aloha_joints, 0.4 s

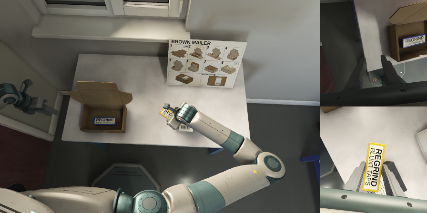R joints 50 69 -71 128 62 -67 2, 484 -317 937, 24 19 -95, 83 -56 10, 45. L joints 46 64 -56 122 79 -82 52, 470 305 961, 0 -24 -97, 0 -97 24, 40. Torso joints 828. Base. Camera 177 -262 1969, 33 1 -94, 4 -100 0
[0.795, 1.116, -0.985, 2.127, 1.381, -1.432, 0.899, 0.31, 0.865, 1.210, -1.231, 2.229, 1.074, -1.168, 0.035, 0.35, 0.828, 0.000, 0.000, 0.000]

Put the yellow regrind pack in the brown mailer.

[0.795, 1.117, -0.985, 2.127, 1.381, -1.431, 0.898, 0.31, 0.903, 0.997, -1.303, 2.347, 0.978, -1.314, 0.125, 0.33, 0.828, 0.000, 0.000, 0.000]
